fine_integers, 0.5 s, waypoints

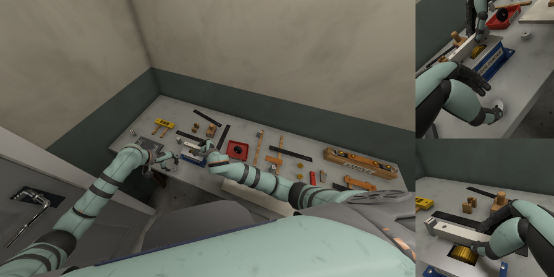R 424 -46 80, 40 56 -72, 81 -59 -1, 12, tips 12 25 105, 17 49 106, 4 50 105. L 369 90 47, -20 -16 -97, -62 78 0, 32, tips 13 -17 104, 18 -62 105, 3 -62 106. Base. Head -12 53. Camera 75 -14 644, 57 -12 -81, -20 -98 0
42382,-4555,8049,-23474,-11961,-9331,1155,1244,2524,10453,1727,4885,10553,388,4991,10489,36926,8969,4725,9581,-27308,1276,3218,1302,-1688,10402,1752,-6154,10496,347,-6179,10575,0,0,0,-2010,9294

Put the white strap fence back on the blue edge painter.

42401,-4628,7164,-23469,-11961,-9330,0,1359,3120,10255,1727,4379,10352,390,4889,10388,36901,8977,4742,9580,-27306,1278,3246,1315,-1650,10407,1749,-6151,10482,350,-6200,10581,-13,-1,1,-2010,9294
